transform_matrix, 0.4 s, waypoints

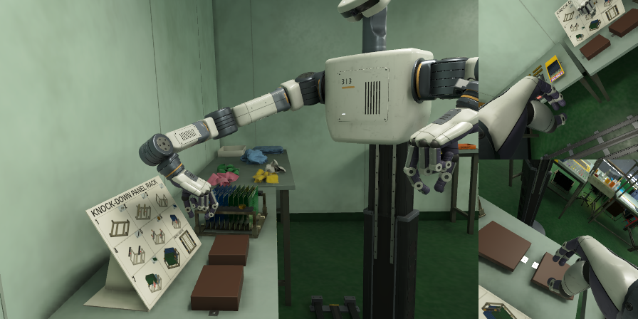R 553 -283 1025, -8 -11 -99, -64 77 -3, 32, tips 15 23 124, 23 70 125, 6 70 125, -10 40 66, -21 39 60. L 480 300 1176, 0 0 -100, -65 76 0, 11, tips 15 -34 124, 24 -60 126, 7 -60 126, -10 -40 66, -22 -39 59. Base. Camera 1143 488 1336, -69 -70 -16, -71 71 -5
right matrix: -0.765 -0.639 -0.082 0.553 -0.631 0.769 -0.108 -0.283 0.132 -0.031 -0.991 1.025; gripper: 0.032; thumb: 0.015 0.023 0.124; index: 0.023 0.070 0.125; middle: 0.006 0.070 0.125; ring: -0.010 0.040 0.066; little: -0.021 0.039 0.060
left matrix: -0.762 -0.647 -0.002 0.480 -0.647 0.762 -0.004 0.300 0.004 -0.002 -1.000 1.176; gripper: 0.011; thumb: 0.015 -0.034 0.124; index: 0.024 -0.060 0.126; middle: 0.007 -0.060 0.126; ring: -0.010 -0.040 0.066; little: -0.022 -0.039 0.059
base: 0.000 0.000 0.000

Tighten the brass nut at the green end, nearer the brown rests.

right matrix: -0.737 -0.669 -0.096 0.419 -0.662 0.743 -0.092 -0.343 0.133 -0.005 -0.991 1.025; index: 0.024 0.071 0.125; middle: 0.005 0.071 0.125; little: -0.021 0.039 0.059
left gripper: 0.012; thumb: 0.015 -0.033 0.124; index: 0.024 -0.061 0.126; ring: -0.010 -0.040 0.065; little: -0.021 -0.039 0.060
